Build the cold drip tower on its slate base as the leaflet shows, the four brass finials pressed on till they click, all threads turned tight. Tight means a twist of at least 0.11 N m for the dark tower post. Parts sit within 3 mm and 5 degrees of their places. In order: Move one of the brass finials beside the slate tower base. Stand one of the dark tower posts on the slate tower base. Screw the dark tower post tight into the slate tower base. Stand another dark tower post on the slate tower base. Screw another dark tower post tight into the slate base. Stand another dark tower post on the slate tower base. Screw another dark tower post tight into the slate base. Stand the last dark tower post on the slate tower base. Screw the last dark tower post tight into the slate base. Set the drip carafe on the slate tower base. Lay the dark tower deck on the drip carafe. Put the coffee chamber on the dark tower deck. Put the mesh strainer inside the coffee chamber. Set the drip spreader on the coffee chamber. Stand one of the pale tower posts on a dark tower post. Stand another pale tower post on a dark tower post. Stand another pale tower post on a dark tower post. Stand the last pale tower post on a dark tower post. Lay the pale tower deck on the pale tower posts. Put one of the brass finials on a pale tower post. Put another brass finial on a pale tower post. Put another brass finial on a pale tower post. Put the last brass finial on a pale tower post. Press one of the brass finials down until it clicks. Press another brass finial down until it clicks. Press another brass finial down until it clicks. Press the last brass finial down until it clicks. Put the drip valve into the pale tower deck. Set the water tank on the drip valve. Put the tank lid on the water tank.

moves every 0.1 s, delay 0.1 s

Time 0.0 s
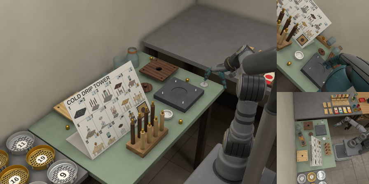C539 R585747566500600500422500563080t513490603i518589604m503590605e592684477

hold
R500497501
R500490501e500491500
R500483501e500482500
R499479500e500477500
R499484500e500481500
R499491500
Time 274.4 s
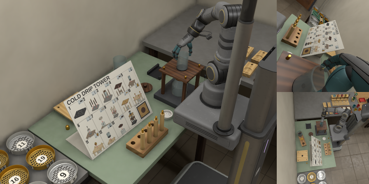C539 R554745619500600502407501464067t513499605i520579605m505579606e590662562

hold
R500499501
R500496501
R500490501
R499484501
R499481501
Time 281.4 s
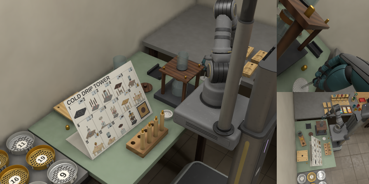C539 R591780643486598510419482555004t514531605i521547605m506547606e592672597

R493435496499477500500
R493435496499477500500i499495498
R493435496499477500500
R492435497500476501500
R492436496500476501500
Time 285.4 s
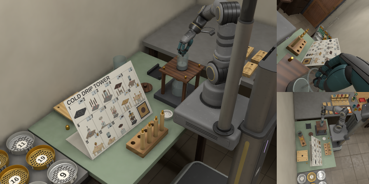C539 R554742619486599498420488441003t513531604i520546605m504547606e588663569

R500503501
hold
hold
hold
Rt499508498i499496499m500495498
Rt500503499i500499499m500498499
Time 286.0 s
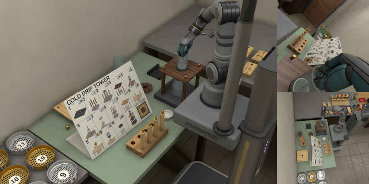C539 R554744619487599498420488441003t513531604i520546605m504547606e587663570

Rt500499500i500501500m500501500
Rt500499500i500502500
Rt500499500i500502500m500502500
Rt500498500i500503500m500503500
Rt500497500i500503500m500504500
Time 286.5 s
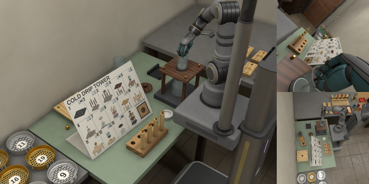C539 R554744619487599498420488441007t513529605i520548605m504548606e587663570

hold
Rt500496499m500504500
R499500501t500495500m499505501
hold
Rt500494501m499506502
R499500501t500494501
R499496501t500494501m500506502
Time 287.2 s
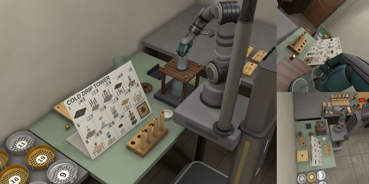C539 R554744619487599498420488441010t513528604i520551605m504550605e587663570

R500493501t500493501m500506502
R500490500t500494501m500505501
R500490500m501500500
Rm500497499
Rt500503500m500497499
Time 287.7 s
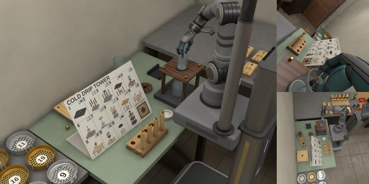C539 R554740619487599498420488441019t513522605i520551605m504555606e588663569

R500499501t500505500m501498499
Ri500501500
Rm501499500
R499499500t500498500i500504500m500503500
R498498498499498500500t500492500i500509500m500508500
R496495495499495500500t500486500i500514500m500514500
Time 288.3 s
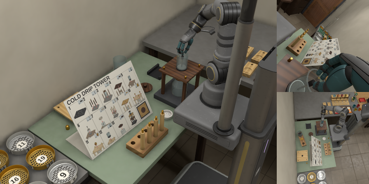C539 R554740619487599498420488441014t513526605i520552605m505553606e588662568

R493490488499489499500t500483500i500517500m500517500
R489485482499484498500t500481500i500519500m500518500
R486483476499480497500t500481500i500519500m500518500
R485485473499478496500
R484487471499478496500
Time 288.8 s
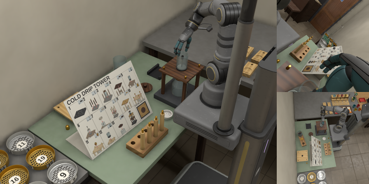C539 R551735613489599495431489428061t513503605i520577606m505576606e588662566

R483490471499478496500
R485493474499481497500
R487496478499484498500
R490499483499487498500
R492501485499488498500
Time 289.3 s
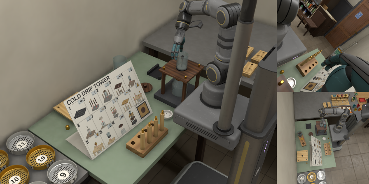C539 R545731601497600492456491411075t513495605i520584605m505583606e588662564

R491505484500486498500
R490510482500483498500
R489516481501480497500
R489520482502478497500
R490524484502477497500
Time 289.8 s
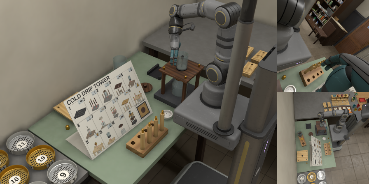C539 R541734593503600492478493403075t513495605i520584605m505583606e586662565

R492527486502477497500
R494531489502477497500
R495533490503477497500
R495534492503477497500
R496535493503477498500
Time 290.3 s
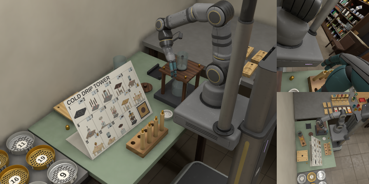C539 R538746587510600498513496401075t513495605i520584605m505583606e579663570

R496537494503477498500
R497538494503477498500
R497538493503477497500
R497537493503478497500
R497537494503478498500
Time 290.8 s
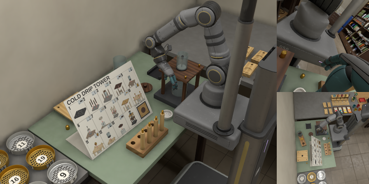C539 R536763584513599506547499412075t513495605i520584605m505583606e568667576

R497537494503477498500
R497537494503477498500
R497537494504477498500
R497538494504477498500
R497538494503478498500
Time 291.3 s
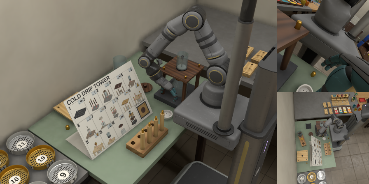C539 R535780581513598515574500433075t513495605i520584605m505583606e555674580

R497540494503480498500
R498540495502483498500
R500534497502488499500
R500525499
R500514500
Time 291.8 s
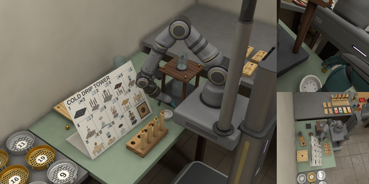C539 R533797579511597523590500457075t513495605i520584605m505583606e542685580

hold
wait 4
R501499501
hold
hold
hold
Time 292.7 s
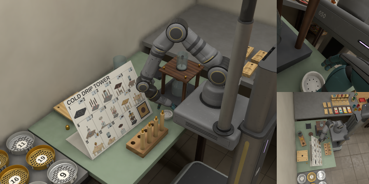C539 R533801578510597524591500459075t513495605i520584605m505583606e540687580

R500506501
R500512502500499500500
R500517502
R500517501
R500512500
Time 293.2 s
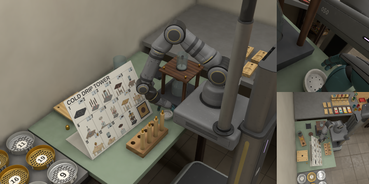C539 R533805579510597524591500460075t513495605i520584605m505583606e538690580

hold
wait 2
Rt500502500i500497500m500498500
Rt500507500i500491500m500493500
Rt500511500i500488500m500489500
Ri500488500m500489500
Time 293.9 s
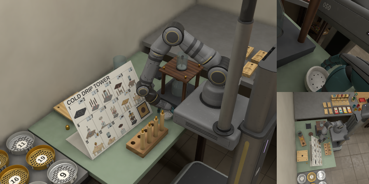C539 R533807579510597524591500460070t513498605i520580605m505581606e536692581

Rt500509500i500495500m500494500
Rt500497500i499500500m500499500
Rt500503500i499499500m500499499
Rt501509500i499495500m500496499
R500499501t501515500i500493500m500494499
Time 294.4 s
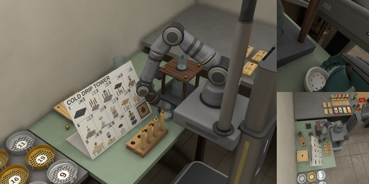C539 R533807579510597524591500460056t513503605i520572605m505573606e536692581

R500493501t501513499
R500484501500501499500t500513499i500493499m500493499
R501469502500504499500
R501455503500509500500
R502443506500515500500i499493500m500494499
